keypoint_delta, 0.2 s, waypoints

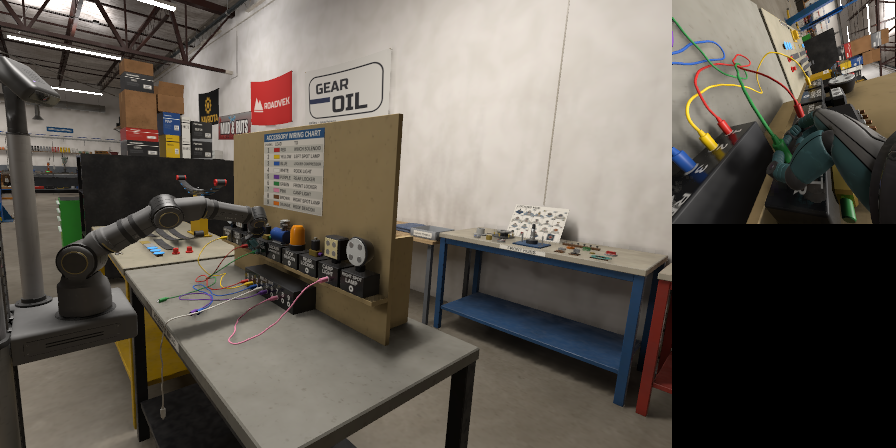R -313 345 1413, 23 92 31, -63 -9 77, 3, tips 16 27 90, 16 49 91, 6 36 56. Base. Camera 1383, 1 15 99, 100 -4 0

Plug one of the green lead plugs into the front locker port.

R507499505497500503503501496t500516491i503483489m500500498 B500500500
